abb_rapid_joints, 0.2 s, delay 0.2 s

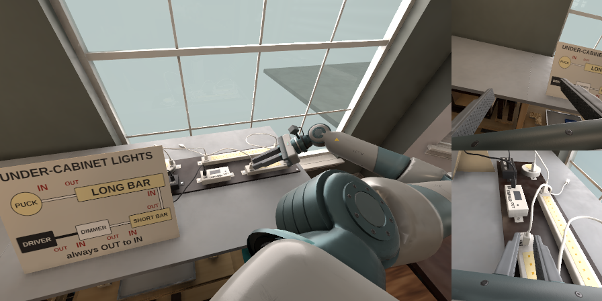R joints 113 132 -118 120 -65 54 -58, 331 -533 62, 65 47 -60, 58 -81 0, 26. L joints -14 54 56 125 -76 74 -1, 460 471 274, 76 -55 -35, -45 -83 32, 128. Torso joints 634. Base. Head -50 41. Camera 105 -65 568, 48 -58 -65, -77 -64 0
T_ROB_R: MoveAbsJ [113.0,131.9,-117.6,120.4,-65.0,53.7,-58.4], vmax, fine, tool0;
T_ROB_R: g_MoveTo 25.8;
T_ROB_L: MoveAbsJ [-14.3,53.9,56.0,124.8,-75.7,74.0,-0.8], vmax, fine, tool0;
T_ROB_L: g_MoveTo 128.0;
Set_torso [633.8];
Set_base [0.0,0.0,0.0];
Set_head [-50.2,40.7];

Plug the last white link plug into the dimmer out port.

T_ROB_R: MoveAbsJ [109.9,129.1,-102.9,124.4,-65.8,60.3,-58.5], vmax, fine, tool0;
T_ROB_L: MoveAbsJ [-14.3,53.9,55.9,124.8,-75.8,73.9,-0.8], vmax, fine, tool0;
Set_base [-0.1,-0.1,0.0];
